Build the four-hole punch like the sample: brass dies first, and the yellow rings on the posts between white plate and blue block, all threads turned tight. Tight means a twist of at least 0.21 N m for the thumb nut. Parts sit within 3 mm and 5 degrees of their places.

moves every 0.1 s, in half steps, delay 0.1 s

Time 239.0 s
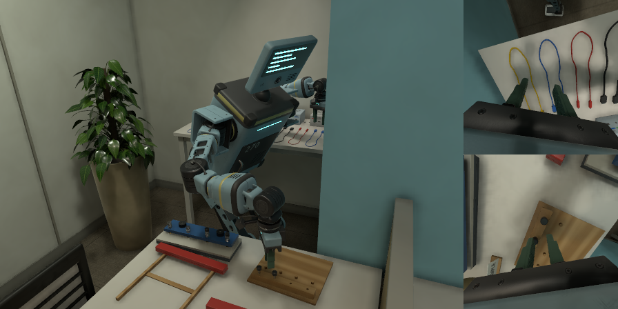C522 R528684467500600501487499599025e472630520 L624659731500600500440500580050e563622775

hold
hold
hold
hold
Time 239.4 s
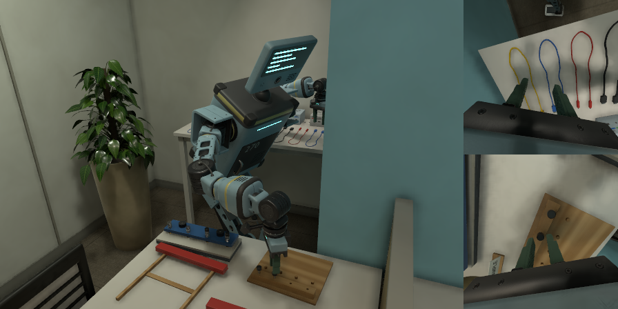C522 R530685464500600500487500599025e476631519 L623659731500600500440500580050e563622775

hold
R498510499
R498518499
R500522500
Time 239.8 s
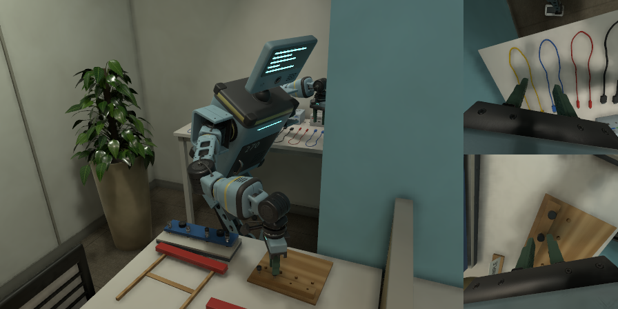C522 R530687464500600500487500599025e476631519 L623659731500600500440500580050e563622775

R500520500
R500512500
hold
R500500500
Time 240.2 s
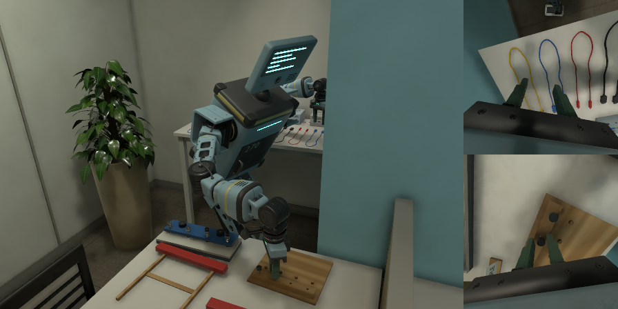C522 R530690464500600500487500599025e476633520 L623659731500600500440500580050e563622775

R500500500500500500482
hold
hold
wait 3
R500470500
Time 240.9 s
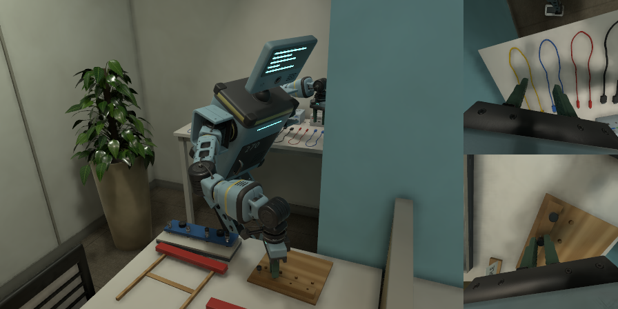C522 R530690464500600500487500599015e476633520 L623659731500600500440500580050e563622775

R497440503
R479428517
R459436534
R436456550
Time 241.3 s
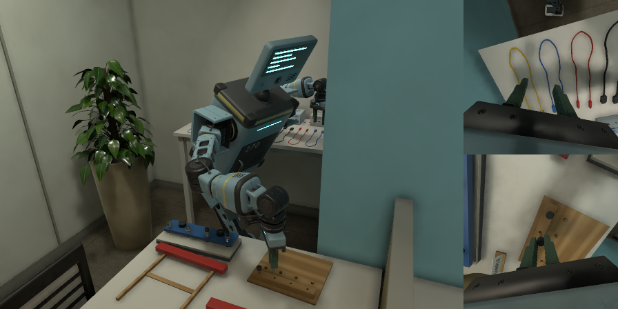C522 R528680466500600499487501599015e472629519 L624659731500600500440500580050e563622775

R422476563
R414486569
R414488571
R414488571
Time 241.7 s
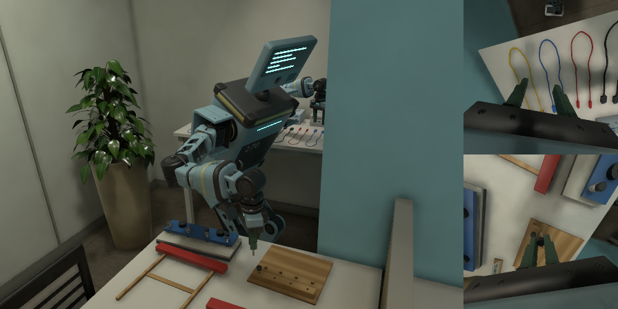C522 R512672478500600499487501599015e450626525 L623659731500600500440500580050e563622775

R416488571
R416488571
R416490571
R414496571e419472574
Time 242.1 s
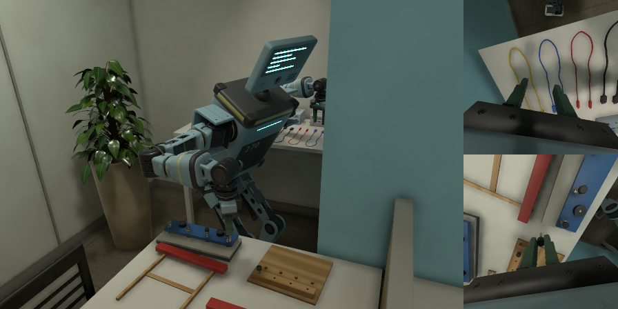C522 R494669494500600499487501599015e429621537 L623659731500600500440500580050e563622775

R414500569
R415500569
R414502571
R415502569e446476601
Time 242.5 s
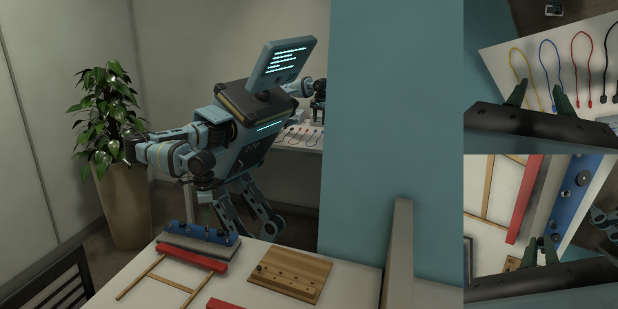C522 R477669507500600499487501599015e412614555 L623659731500600500440500580050e563622775

R421506566e456482601
R443516546e474488572
R467522526
R488516509
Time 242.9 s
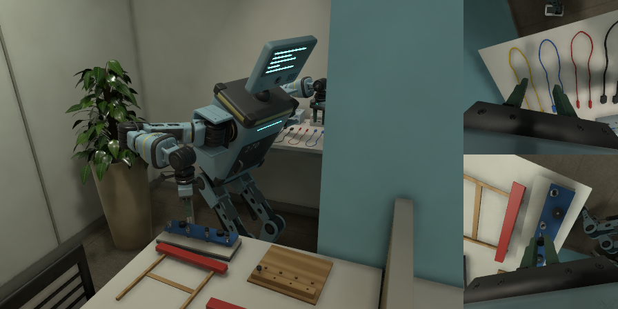C522 R459671523500600500487500599015e402610576 L623659731500600500440500580050e563622775

R497506503
hold
R500500500
hold
R501506498
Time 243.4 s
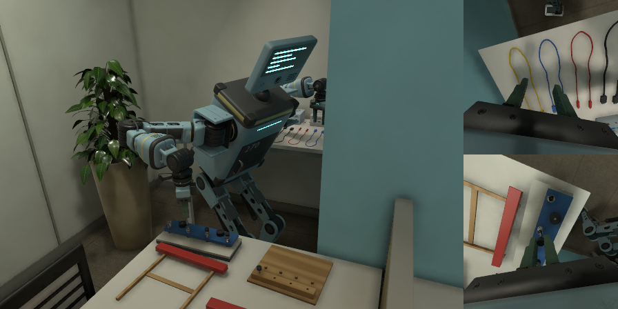C522 R457673524500600500487500599015e402609578 L623659731500600500440500580050e563622775

R501510498
R500510498
R500510498
R500512500
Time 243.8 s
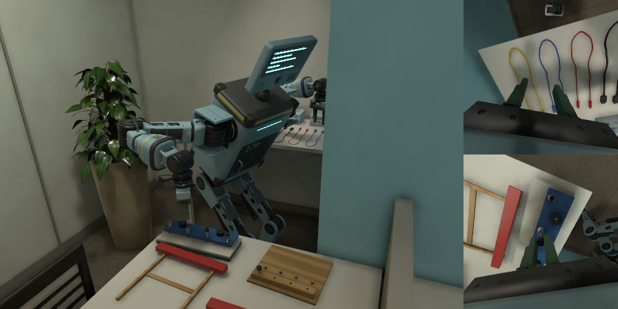C522 R457674524500600500487500599015e402609578 L623659731500600500440500580050e563622775

R500512500
R500510500
R500510500
R500510500
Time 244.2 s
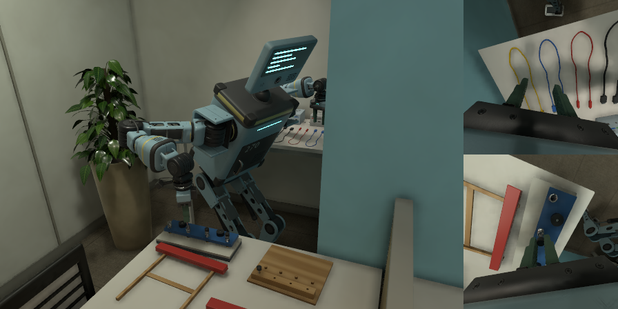C522 R457677524500600500487500599015e402609577 L623659731500600500440500580050e563622775

R500510500
R500510500
R500510500
R500512500
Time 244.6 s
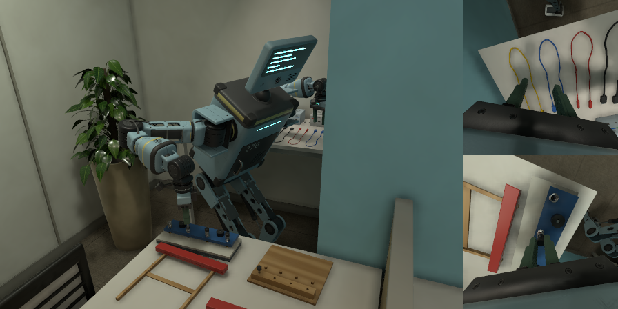C522 R457679524500600500487500599015e402609577 L623659731500600500440500580050e563622775

R500512500
R500510500
R500510500
R500510500
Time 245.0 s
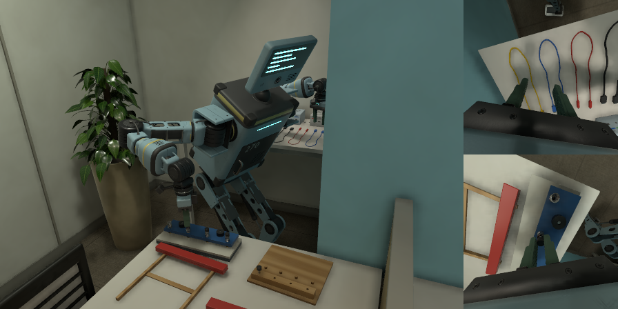C522 R457682524500600500487500599015e402609576 L623659731500600500440500580050e563622775

R500510500e500508498
R500508500
R500500500
hold
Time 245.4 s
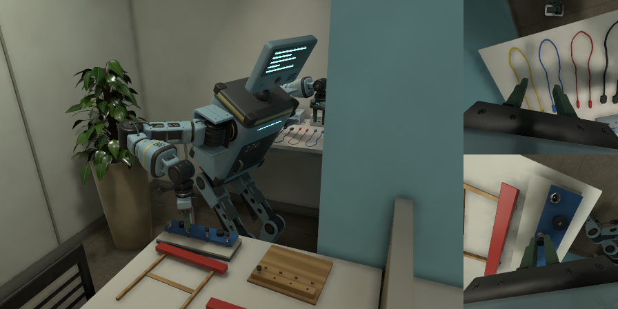C522 R457683524500600500487500599015e402610576 L623659731500600500440500580050e563622775

hold
hold
hold
hold
R500500500500500500510
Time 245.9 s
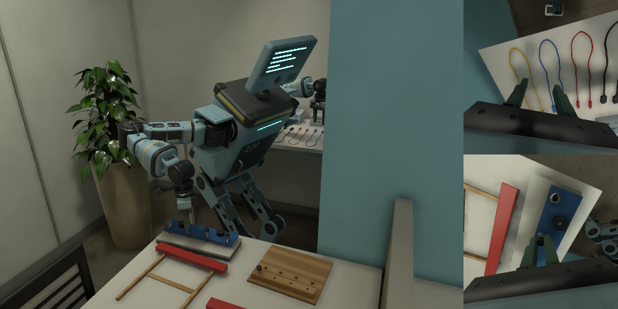C522 R457683524500600500487500599015e402610576 L623659731500600500440500580050e563622775

hold
hold
hold
hold
R500486500
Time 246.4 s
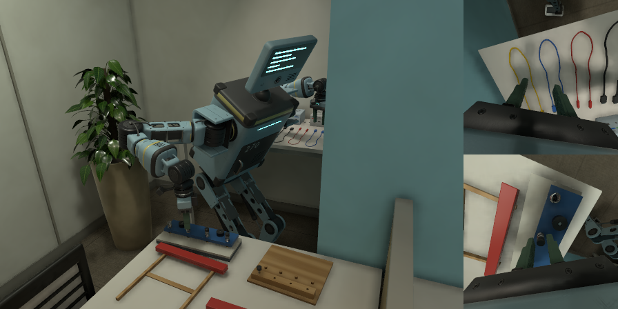C522 R457683524500600500487500599025e402610576 L623659731500600500440500580050e563622775

R500464500
R517464486
R546482460
R566496441
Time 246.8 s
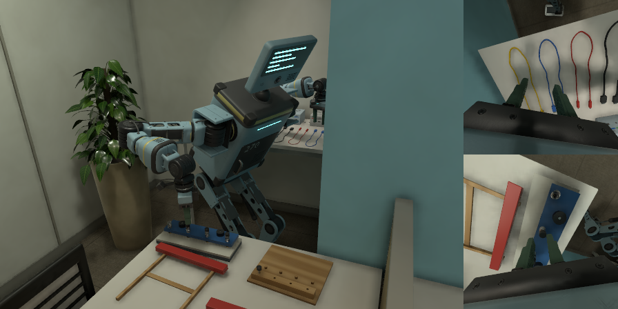C522 R460677521500600500487500599025e403609575 L623659731500600500440500580050e563622775

R575500433e546528405
R579502432e556530405
R579502434e560530412
R579506434
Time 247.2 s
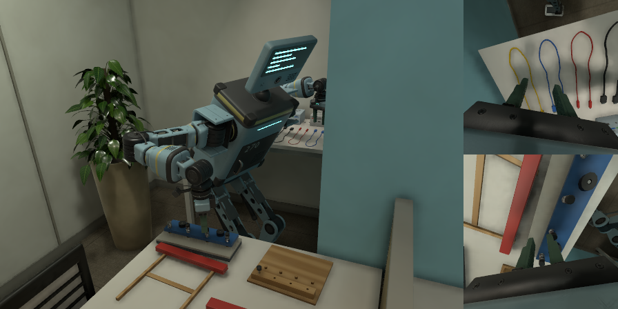C522 R476677507500600500487500599025e412614555 L623659731500600500440500580050e563622775

R579510432
R577514433
R577512433
R577512435500500500500
